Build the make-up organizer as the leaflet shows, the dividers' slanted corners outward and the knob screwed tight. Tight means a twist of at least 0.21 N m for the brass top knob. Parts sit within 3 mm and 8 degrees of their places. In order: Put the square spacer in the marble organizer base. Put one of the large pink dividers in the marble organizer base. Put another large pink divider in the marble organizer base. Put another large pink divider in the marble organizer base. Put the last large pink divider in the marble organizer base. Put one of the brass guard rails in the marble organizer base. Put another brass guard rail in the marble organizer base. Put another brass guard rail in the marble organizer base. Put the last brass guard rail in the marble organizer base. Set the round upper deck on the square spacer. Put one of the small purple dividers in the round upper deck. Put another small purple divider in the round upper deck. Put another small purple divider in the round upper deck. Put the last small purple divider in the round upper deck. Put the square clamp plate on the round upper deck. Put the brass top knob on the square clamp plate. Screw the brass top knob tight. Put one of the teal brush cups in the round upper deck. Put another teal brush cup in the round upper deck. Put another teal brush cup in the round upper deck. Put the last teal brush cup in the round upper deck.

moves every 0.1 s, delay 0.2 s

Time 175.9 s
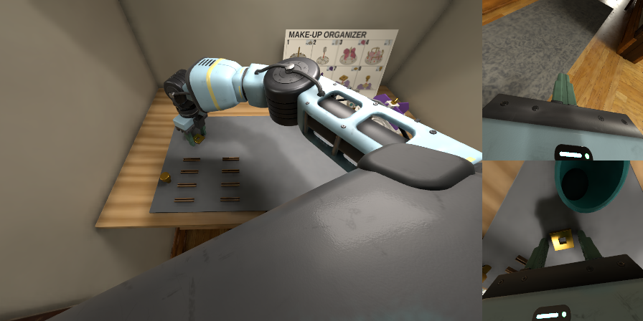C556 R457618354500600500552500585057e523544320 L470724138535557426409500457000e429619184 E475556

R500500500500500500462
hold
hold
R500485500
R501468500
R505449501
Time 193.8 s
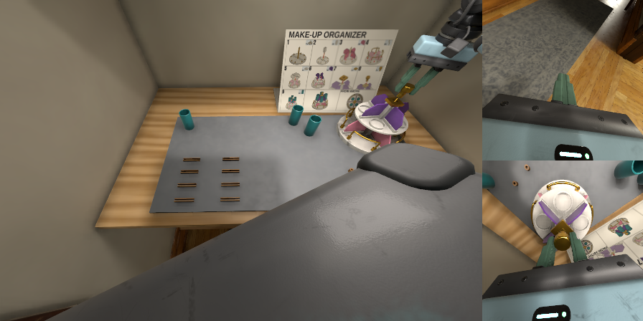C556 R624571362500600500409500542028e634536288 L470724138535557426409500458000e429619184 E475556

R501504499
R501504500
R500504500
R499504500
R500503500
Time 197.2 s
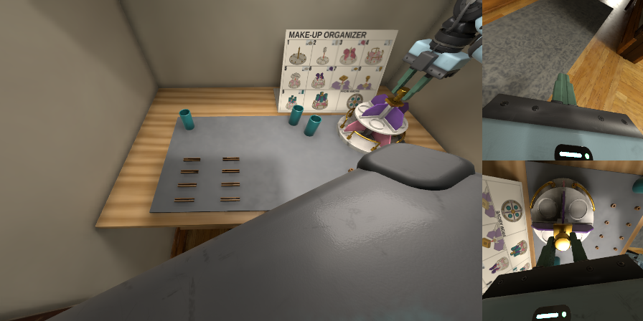C556 R624574362500600499524499403028e634536288 L470724138535557426409500457000e430619184 E475556

R502500501500555500500
R502500501500556500500
R502500500500552500500
R502500500500533500500
R502500500500512500500
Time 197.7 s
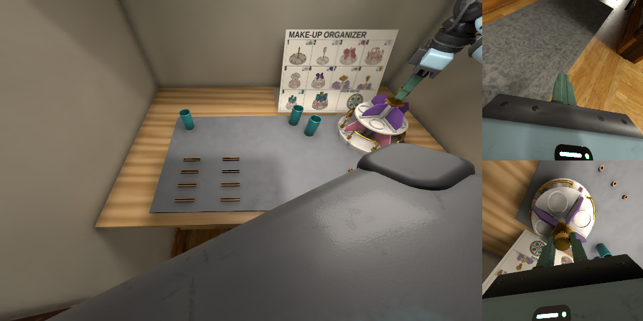C556 R624574362500600500429500429028e634536288 L470724138535557426409500457000e430619184 E475556

R501500500500502500500
hold
R501500500500500500510
hold
R501500500500496500500
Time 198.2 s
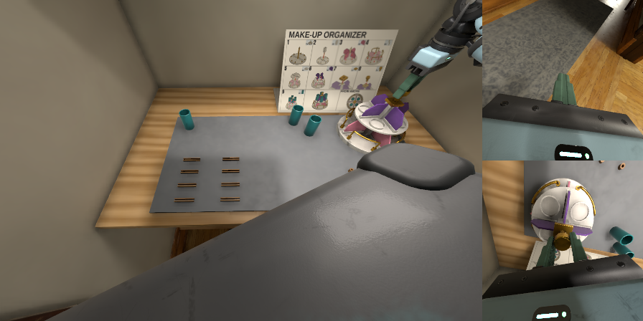C556 R624574363500600500412500453028e634536288 L470724138535557426409500457000e429619184 E475556

R500500500500476500500
R500500500500456500500
R500500500500447500500
R500500500500445499500
R500500500501445499500
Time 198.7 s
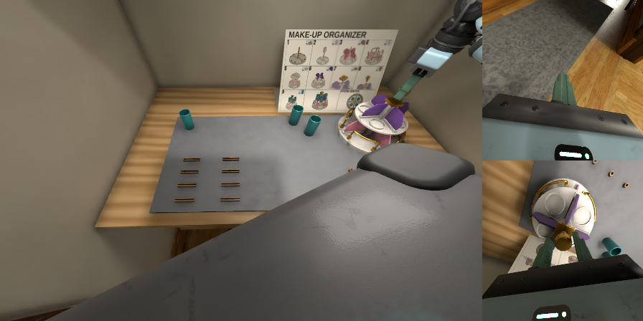C556 R624574363500600500432500427038e634536288 L470724138535557426409500457000e429619184 E475556

R500500500501445500500
R500500500500445500500
R500500500500446500500
R500501500500445499500
R500500500501445499500
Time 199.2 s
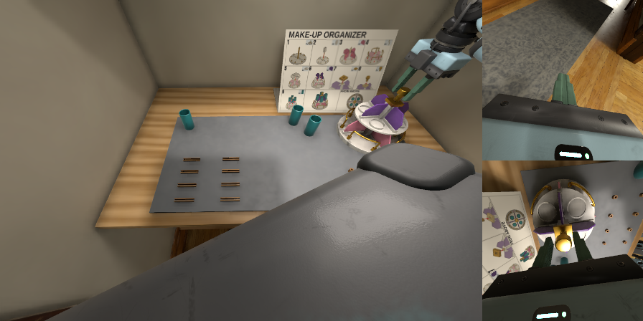C556 R624574363500600500527500404038e634536288 L470724138535557426409500458000e429619184 E475556

R500500500501445500500
R500500500500444500500
R500500500500445500500
R500500500500445500500
R500500499501446500500
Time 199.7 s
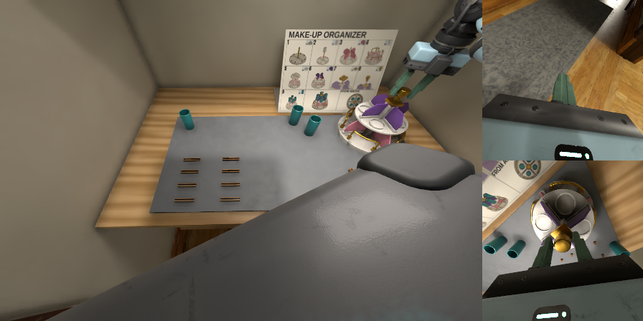C556 R624575363500600500597500474038e634536288 L470724138535557426409500458000e429619184 E475556

R500500500501445500500
R500500500500445499500
R500500500500444499500
R500500500501445500500
R500500500501445500500
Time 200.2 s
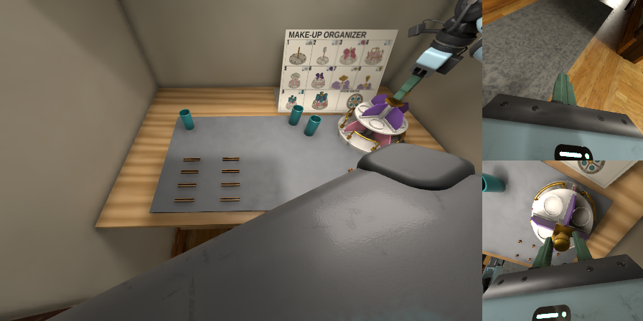C556 R624575362500600500572500569038e634536288 L470724138535557426409500458000e429619184 E475556

R500500500500445499500
R500500500500445499500
R500500500500446500500
R500500500500446500500
R500500500500445500500
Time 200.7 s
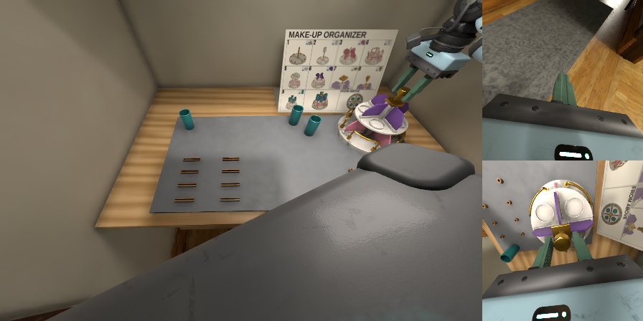C556 R624575362500600500477500597038e634536288 L470724138535557426409500457000e429619184 E475556

R500500500500444500500
R500500500500445499500
R500500500501449499500
R500500500501468500500
R500500500500488500500
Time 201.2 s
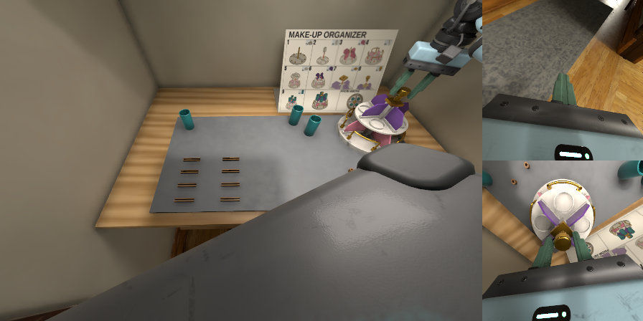C556 R624575362500600499405500531038e634536288 L470724138535557426409500457000e429619184 E475556

hold
R500500500500500500462
hold
hold
hold
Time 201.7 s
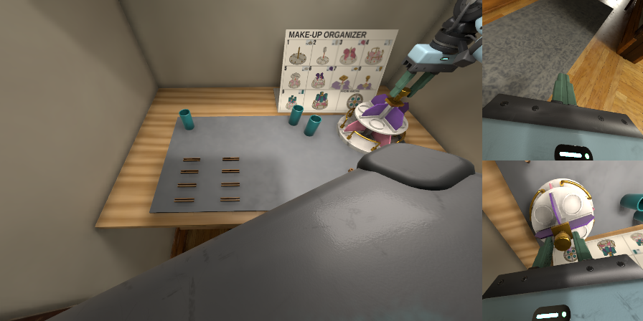C556 R624575362500600500400500502036e634536287 L470724138535557426409500458000e429619184 E475556

R500500500500504500500
R500500500499523500500
R500500500499544500500
R500500500500553500500
R500500500500554500500
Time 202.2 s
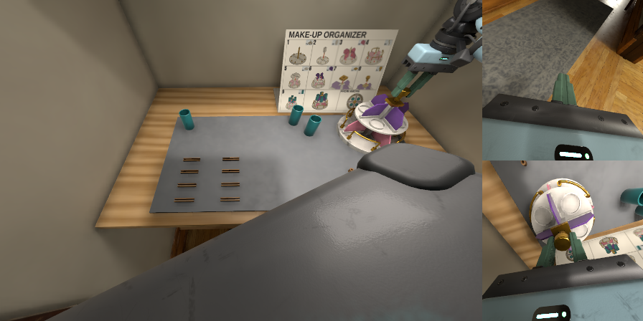C556 R624575362500600500401500517028e634536288 L470724138535557426409500457000e429619184 E475556

R500500500500555501500
R500500500500555501500
R500500500500555501500
R499500501500555501500
R499500501500555501500
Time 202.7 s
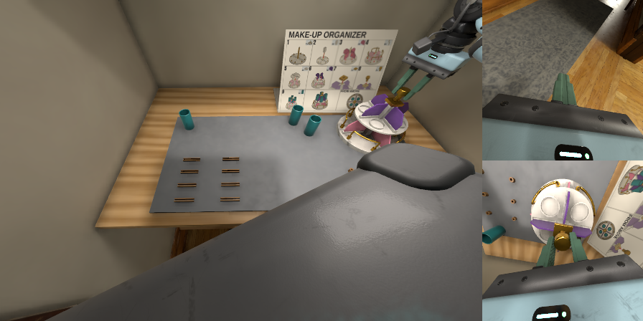C556 R624575362500600500462500593028e634536288 L470724138535557426409500458000e429619184 E475556

R499500501500555501500
R500500501500555501500
R500500502500555501500
R500500502500555501500
R500500502500555501500
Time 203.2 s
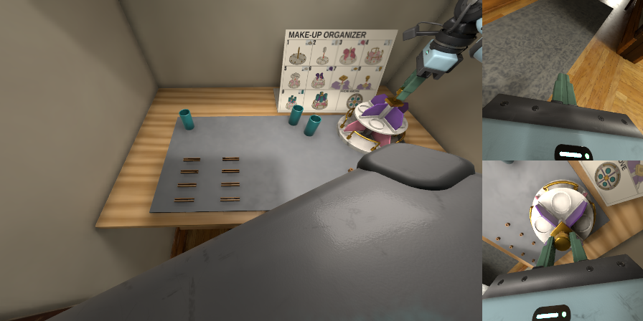C556 R624575362500600500559500580028e634535287 L470724138535557426409500457000e429619184 E475556

R500500502500555501500
R500500502500555501500
R500500502500556501500
R501500502500555501500
R501500502500555501500
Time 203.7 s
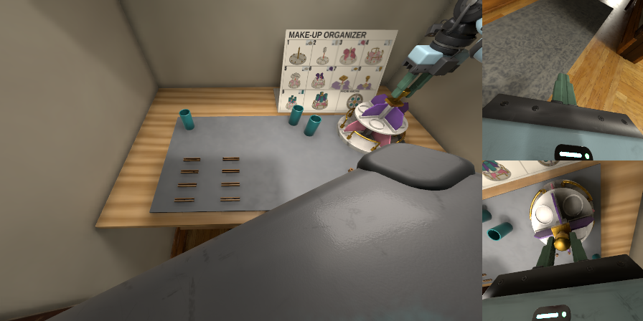C556 R624575362501600500600499491028e634535287 L470724138535557426409500457000e430619184 E475556

R501500502501556501500
R501500502501556501500
R501500502501556501500
R502500502501555501500
R502500502501555500500
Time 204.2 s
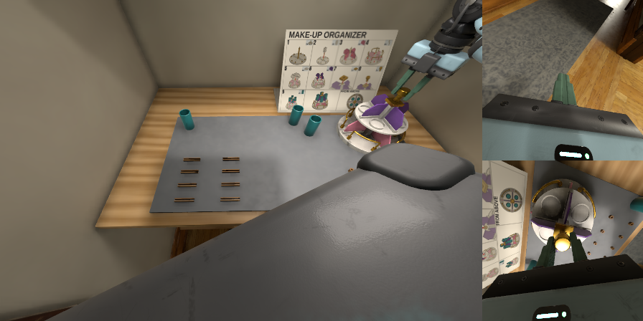C556 R624575362501600499543499410028e634536288 L470724138535557426409500457000e430619184 E475556

R502500501501555500500
R502500501500555500500
R502500501500555500500
R502501500500552500500
R501500500500533500500
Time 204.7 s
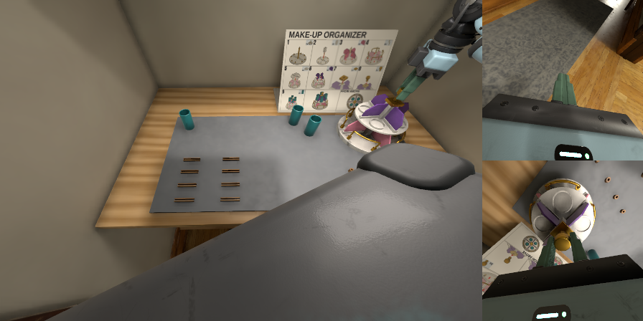C556 R624575362500600500445500416028e634536288 L470724138535557426409500457000e430619184 E475556

hold
R501500500
R501500500500500500500
R501500500500500500510
hold
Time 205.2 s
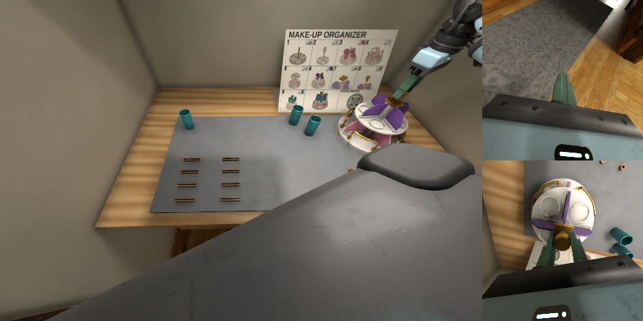C556 R624575362500600500412500452028e634536288 L470724138535557426409500457000e429619184 E475556

R501500500500496500500
R500500500500477500500
R500500500500456500500
R500500500500447500500
R500501500500445500500
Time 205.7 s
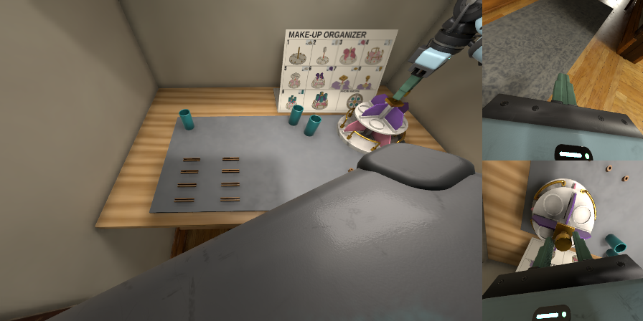C556 R624575362500600500426500433038e634536288 L470724138535557426409500457000e429619184 E475556

R500501500501445499500
R500500500501445499500
R500499500500445500500
R500500500500445500500
R500500500501445500500
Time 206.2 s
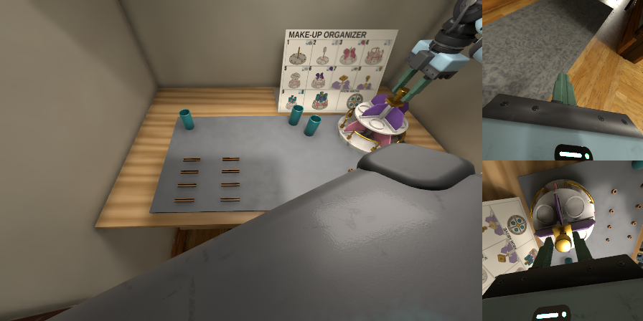C556 R624575362500600500518500402038e634535287 L470724138535557426409500457000e429619184 E475556

R500500500501445499500
R500500500500445499500
R500500500500445500500
R500500500500445500500
R500500500501446500500
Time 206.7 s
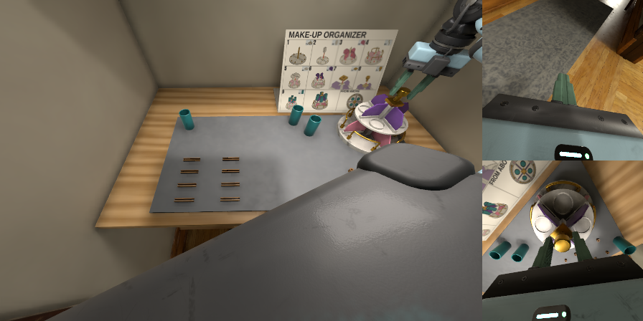C556 R624575362500600500594500465038e634535287 L470724138535557426409500457000e429619184 E475556

R499500500501445500500
R500500500500444499500
R500500500500445499500
R500500500500446500500
R500500500500445500500
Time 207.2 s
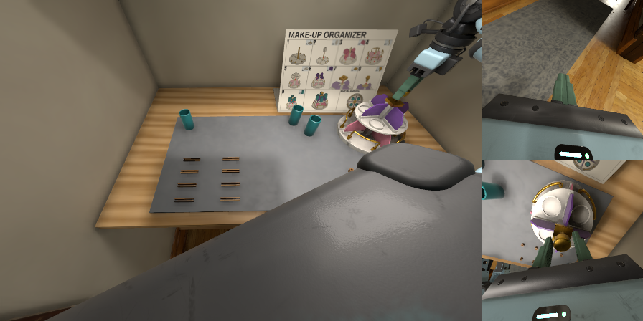C556 R624575362500600500578500562038e634535287 L470724138535557426409500457000e429619184 E475556

R500500500500445500500
R500500500500445500500
R500500500501446500500
R500500500501445500500
R500500500500445499500
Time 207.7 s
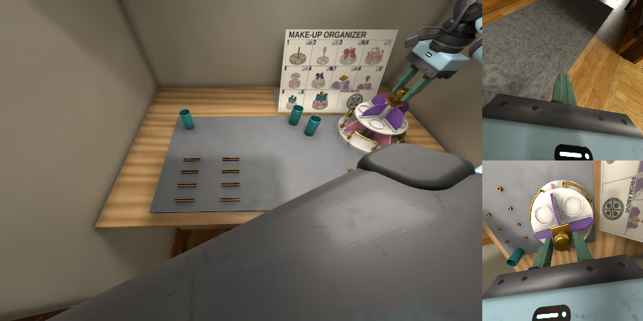C556 R624575362500600500487500599038e634536288 L470724138535557426409500457000e429619184 E475556

R500500500500446499500
R500500500500445500500
R500500500500445500500
R500500500500449500500
R500500500500468500500
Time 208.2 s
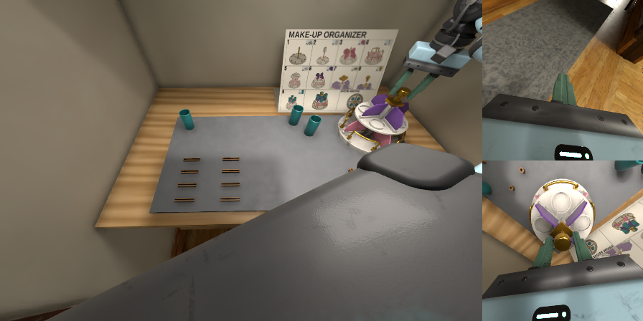C556 R624575362500600500409500541038e634535287 L470724138535557426409500458000e429619184 E475556

R500500500500488500500
hold
R500500500500500500462
hold
hold
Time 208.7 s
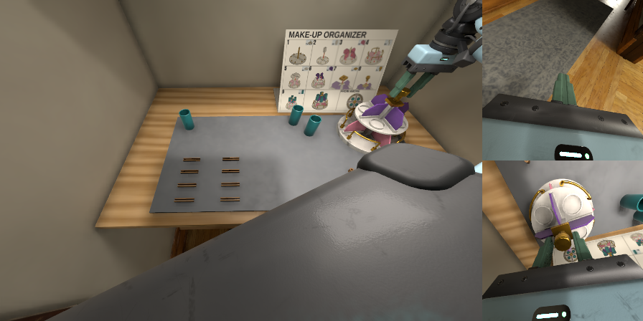C556 R624575362500600499400500503038e634536288 L470724138535557426409500457000e429619184 E475556

hold
R501500500500504499500
R501500500500523500500
R501500500500544500500
R500500500500554500500
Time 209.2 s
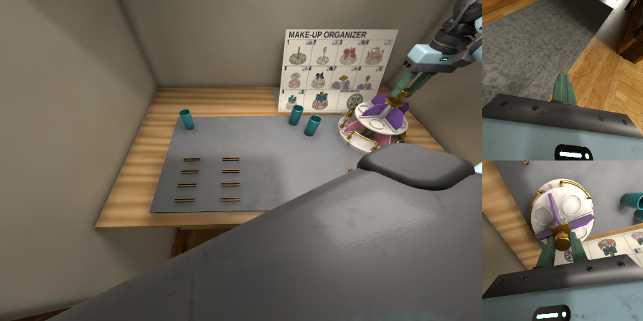C556 R624575362500600499400500509028e634536288 L470724138535557426409500457000e429619184 E475556

R500500500500555500500
R500500500500555500500
R500500500500555501500
R500500500499555501500
R500500501499555501500
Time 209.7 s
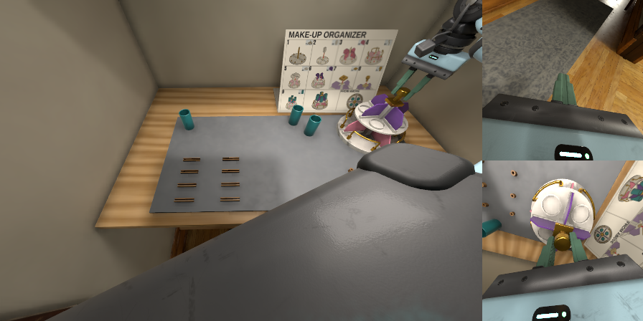C556 R624575362500600500453500588028e634535287 L470724138535557426409500457000e429619184 E475556

R500500501500555500500
R500500501500555500500
R500500501499555500500
R500500501499555501500
R500500502500555501500
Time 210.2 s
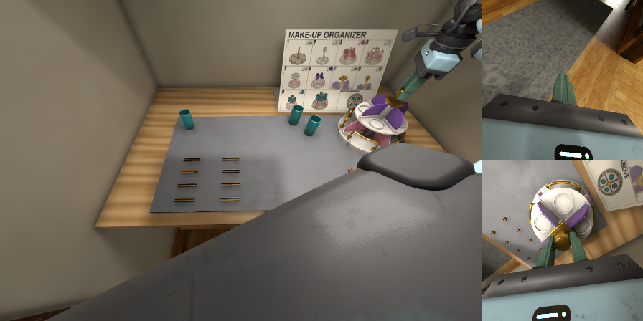C556 R624575362500600500551500586028e634535287 L470724138535557426409500458000e429619184 E475556

R500500502500555501500
R500500502500555501500
R500500502500555501500
R500500502500555501500
R501501502500555501500
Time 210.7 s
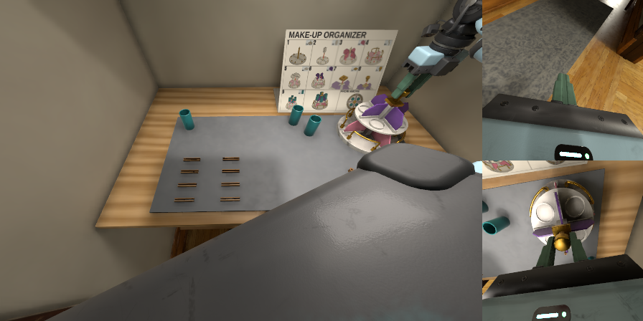C556 R624575362500600500600500501028e634535287 L470724138535557426409500458000e429619184 E475556

R501501502501556501500
R501501502501555501500
R501501502501555501500
R501501502500556500500
R501501502500556500500
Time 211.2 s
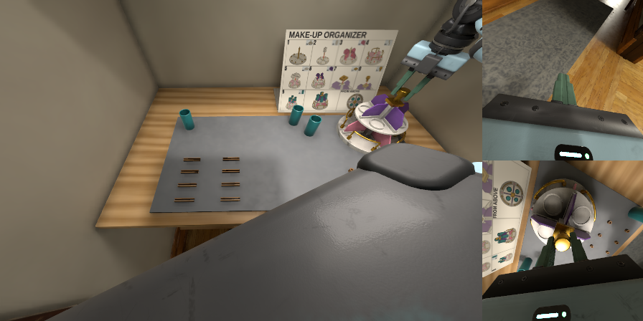C556 R624575362500600500553500415028e634535287 L470724138535557426409500458000e430619184 E475556

R502501501500555500500
R502501501500555500500
R502501501500555500500
R502501501500555500500
R501501501500552500500
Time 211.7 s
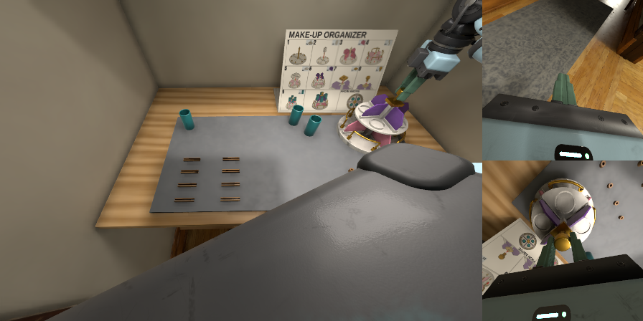C556 R624575362500600500454500411028e634535287 L470724138535557426409500458000e430619184 E475556

R501501500500533500500
hold
hold
hold
R501501500500500500510
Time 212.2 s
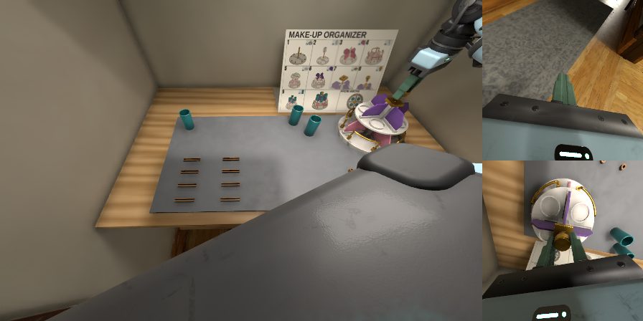C556 R624575362501600500412500452028e634535287 L470724138535557426409500457000e430619184 E475556

R501501500500496500500
R501501500500477500500
R500500500500456500500
R500499500500446500500
R500499500500445500500
R500500500500446500500
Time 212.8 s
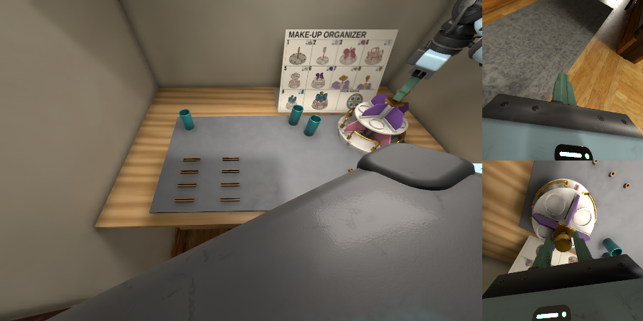C556 R624575362500600500432500426038e634535287 L470724138535557426409500457000e429619184 E475556

R500501500501445499500
R500500500501445499500
R500500500500445500500
R500500501500445500500
R500500501500445500500
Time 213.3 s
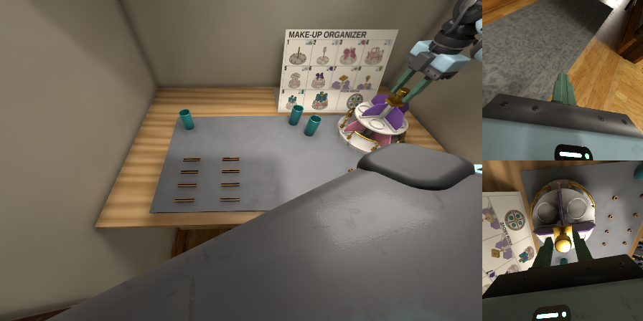C556 R624575362501600501528500404038e634534287 L470724138535557426409500457000e429619184 E475556

R500500500501445499500
R500500500501445499500
R500500499500445500500
R499500500500445500500
R500500500500446500500
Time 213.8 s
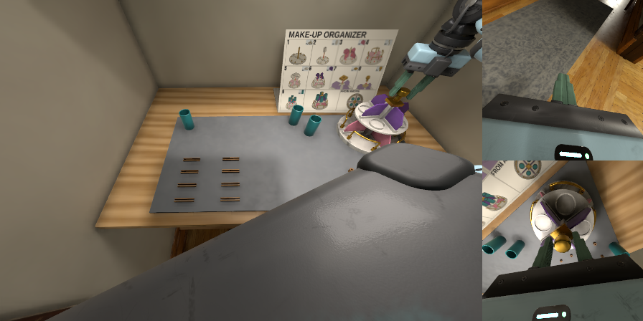C556 R624575362500600501597500475038e634534287 L470724138535557426409500457000e429619184 E475556

R500500500500446499500
R500500500501445500500
R500500500501445500500
R501500500500445499500
R500500500500444499500
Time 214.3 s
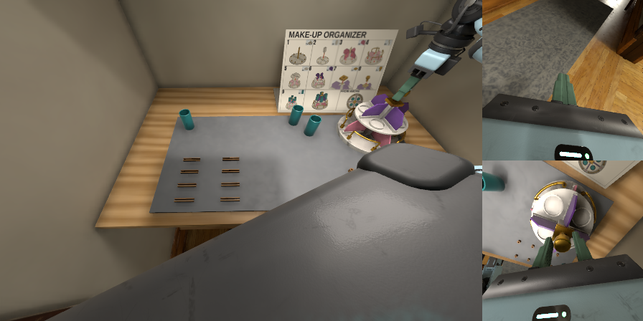C556 R624575362500600500571500570038e634534287 L470724138535557426409500457000e429619184 E475556

R500500500500445500500
R500500500500445500500
R500500500500445500500
R500500500500445500500
R500500500500446500500
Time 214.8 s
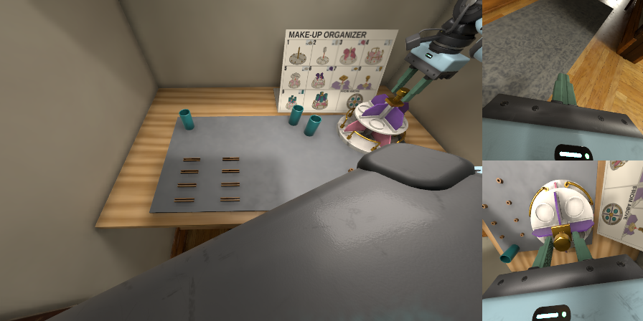C556 R624575362500600500477500597038e634535287 L470724138535557426409500457000e429619184 E475556

R500500500501445499500
R500500500501445499500
R500500500500449500500
R500501500500468500500
R500500500500488500500
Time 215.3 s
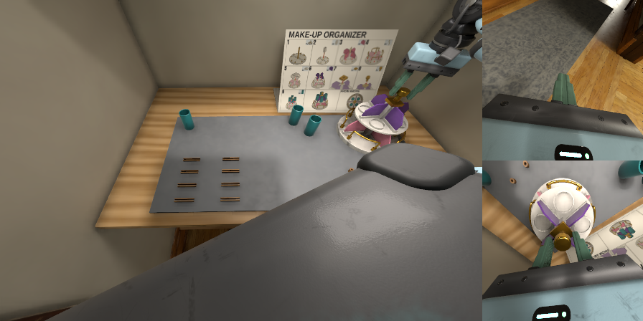C556 R624575362500600500405500531038e634534287 L470724138535557426409500457000e429619184 E475556

hold
R500500500500500500462
hold
hold
hold
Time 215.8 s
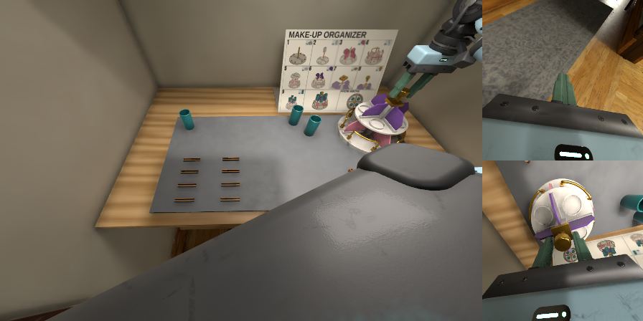C556 R624575362500600500400500502033e634535287 L470724138535557426409500458000e429619184 E475556

R500500500500504500500
R500500500500523500500
R500500500500544500500
R500500500499553500500
R500500500499555500500
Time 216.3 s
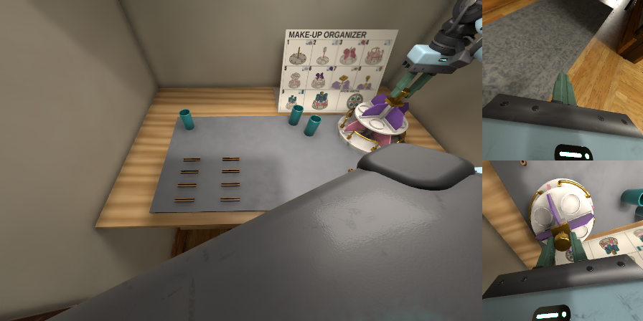C556 R624575362500600500401500516028e634534287 L470724138535557426409500457000e429619184 E475556

R500500500500555500500
R500500500500555500500
R500500500500555501500
R500500501500555501500
R500500501500555501500
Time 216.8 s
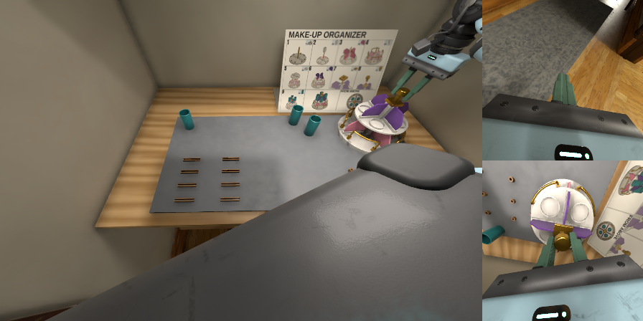C556 R624575362500600500462500592028e634534287 L470724138535557426409500458000e429619184 E475556

R499500501500555501500
R500500501500554501500
R500500501500555501500
R500500502499556501500e499507502
R500500502499555501500
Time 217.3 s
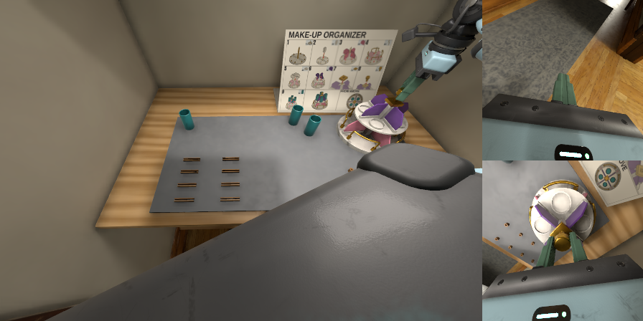C556 R624575362500600500559500581028e634533287 L470724138535557426409500457000e429619184 E475556

R500500502500555501500
R500501502501555501500
R500501502501555501500
R500501502500554501500e501504501
R501501502500554501500
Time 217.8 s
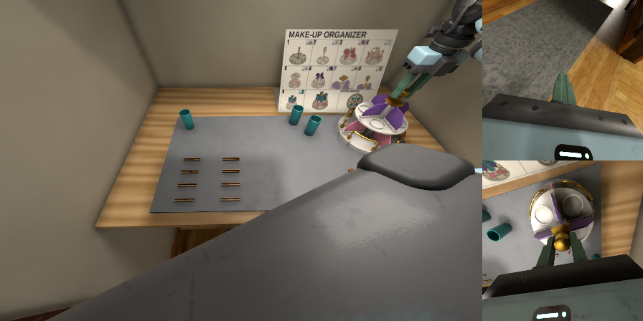C556 R624575362501600500600499490028e635533287 L470724138535557426409500458000e429619184 E475556

R501501502501556501500
R501501502501556501500
R501501502501555501500
R501501502501555501500
R501501502501556500500
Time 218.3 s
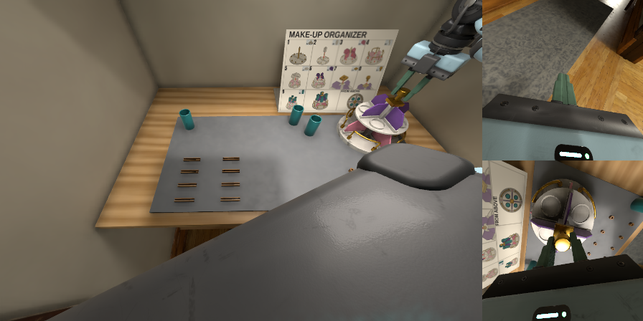C556 R624575362501600499543499410028e635534287 L470724138535557426409500458000e429619184 E475556

R501501501500555500500
R502501501500555500500
R502501501500555500500
R501501500500552500500
R501501500500532500500
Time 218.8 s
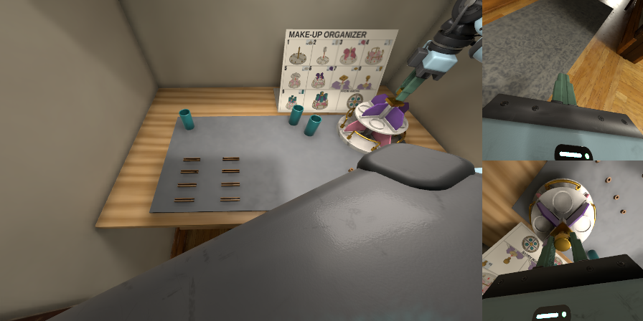C556 R624575362500600500446500416028e634534287 L470724138535557426409500457000e429619184 E475556

R501501500500512500500
hold
hold
R501501500500499500510
R501501500500495500500
